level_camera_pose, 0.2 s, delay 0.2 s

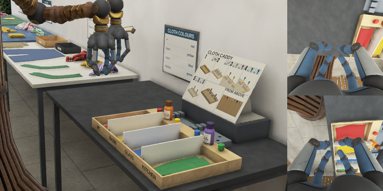R -181 410 1740, 1 100 -2, 94 -1 -34, 29, tips 0 -25 179, 30 0 179, 0 24 179, -30 0 179. L -133 410 2031, 2 100 -3, 98 -3 -19, 30, tips 0 25 179, 30 0 179, 0 -25 178, -30 0 179. Base. Camera 1521, 1 29 96, 100 -3 0
R455603685501600498594499466029t500500500i500500500m500500500r500500500 L467602758502600497598497481030t500500500i500500500m500500500r500500500 B500500500

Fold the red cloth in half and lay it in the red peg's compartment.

R452597687500600500595500468029t500501500m500499500 L459597768500600500599500484030
